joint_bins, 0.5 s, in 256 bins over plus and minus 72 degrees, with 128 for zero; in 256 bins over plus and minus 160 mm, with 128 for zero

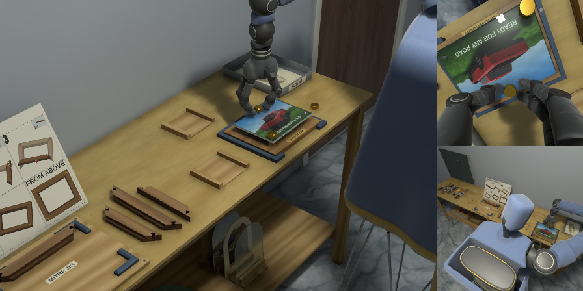R joints 104 38 -115 115 -71 3 104, 678 -181 69, 0 0 -100, 48 88 0, 30, tips 0 -27 176, 15 25 178, -15 26 178. Torso joints 650. Base. Camera -494 1402 1253, 53 -63 -56, -76 -65 0

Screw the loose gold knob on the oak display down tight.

132 126 122 128 132 129 37 51 128 128 128 128 128 128 128 128 128 129 128 128 128
